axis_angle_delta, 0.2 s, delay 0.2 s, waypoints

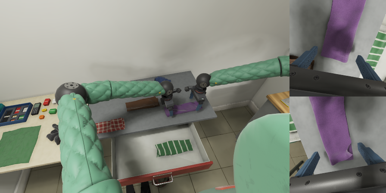R 682 -309 807, 0 10 -99, 100 -9 -1, 99. L 699 -125 808, -2 -14 -99, -100 10 0, 100. Base. Camera 145 148 1645, 64 -13 -75, -28 -96 -7

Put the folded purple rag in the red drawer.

right position: -0.1 0.1 -0.9; rotation: -0.46 -0.85 -0.24 0.2
left position: 0.0 0.1 -0.9; rotation: -0.53 -0.42 0.74 0.5
base: 0.0 0.0 0.0
